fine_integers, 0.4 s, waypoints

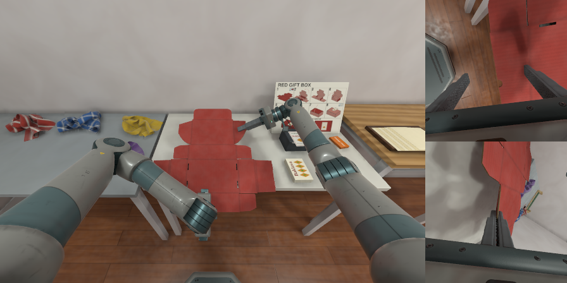R 761 -139 929, 1 86 -50, -31 48 82, 2. L 406 31 773, 40 0 -92, 92 -1 40, 128. Base. Head 0 43. Camera 138 -1 1437, 72 0 -69, 1 -100 0
76121,-13938,92935,-3983,25563,14640,231,40642,3084,77252,20033,19852,4167,12778,0,0,0,55,7565

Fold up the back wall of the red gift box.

76064,-14006,93025,-3978,25682,14715,0,46329,3230,80118,18949,18921,5665,12800,37,-7,-4,21,7567
